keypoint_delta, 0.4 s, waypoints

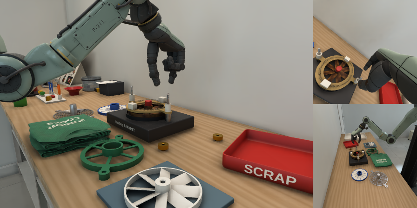R 23 93 688, 0 100 0, 75 0 66, 24, tips 19 26 148, 20 86 150, 8 52 89, -14 48 80. Base. Camera 269, 0 24 97, 100 2 0

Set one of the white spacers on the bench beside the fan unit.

R512534494496499496504499500t500500500i500499500m500500500r500500499 B500500500
